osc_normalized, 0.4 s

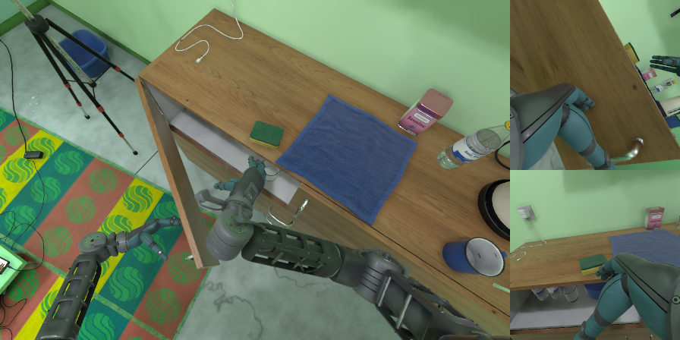R 438 32 376, 54 37 -75, 56 -83 0, 96, tips 15 -12 123, 21 106 124, 4 107 125, -13 107 121. L 296 246 197, -43 -90 -11, -87 38 31, 96, tips 15 12 123, 21 -106 124, 4 -106 125, -13 -107 122. Base. Camera 216 -4 962, 36 -3 -93, -7 -100 0

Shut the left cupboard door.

[0.000, 0.000, 0.000, 0.000, 0.000, 0.000, -1.00, 0.000, 0.000, 0.000, 0.000, 0.000, 0.000, 0.000, 0.000, 0.000, 0.000, 0.000, 0.000, 0.068, -0.210, 0.001, -0.003, 0.001, -0.034, -1.00, 0.000, 0.000, 0.000, 0.000, 0.000, 0.000, 0.000, 0.000, 0.000, 0.000, 0.000, 0.000, 0.000, 0.000, 0.000]
